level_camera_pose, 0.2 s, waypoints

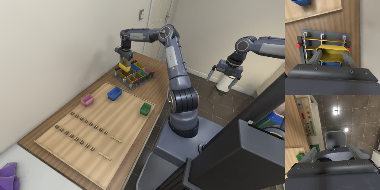R 498 411 581, 0 100 0, 90 0 -43, 110. L -53 571 894, 0 100 0, -73 0 68, 71. Base. Camera 695, 10 70 71, 99 -15 0
R625603395500600500590500457110 L487643473500600500427500568071 B500500500

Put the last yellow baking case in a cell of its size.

L487645473500600500427500568073
